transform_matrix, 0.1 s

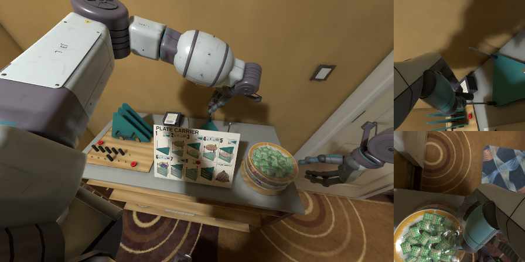R 541 -296 210, 16 69 -71, -15 -69 -71, 48, tips 22 24 153, 30 92 155, 6 93 154. L 664 172 306, -23 47 -85, -90 -44 0, 3, tips 21 -41 153, 24 -73 155, 8 -56 78. Base. Head 22 46. Camera 119 30 708, 65 26 -72, 37 -93 0
right matrix: 0.975 -0.148 0.165 0.541 -0.221 -0.693 0.686 -0.296 0.013 -0.706 -0.708 0.210; gripper: 0.048; thumb: 0.022 0.024 0.153; index: 0.030 0.092 0.155; middle: 0.006 0.093 0.154
left matrix: 0.380 -0.896 -0.230 0.664 -0.761 -0.444 0.473 0.172 -0.525 -0.005 -0.851 0.306; gripper: 0.003; thumb: 0.021 -0.041 0.153; index: 0.024 -0.073 0.155; middle: 0.008 -0.056 0.078
base: 0.000 0.000 0.000
head: 0.384 0.798

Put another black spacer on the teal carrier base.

right matrix: 0.975 -0.149 0.163 0.540 -0.221 -0.693 0.687 -0.296 0.011 -0.706 -0.708 0.208; thumb: 0.022 0.023 0.153
left matrix: 0.387 -0.892 -0.233 0.680 -0.762 -0.452 0.465 0.125 -0.520 -0.002 -0.854 0.289; gripper: 0.000; thumb: 0.023 -0.051 0.150; index: 0.025 -0.063 0.152
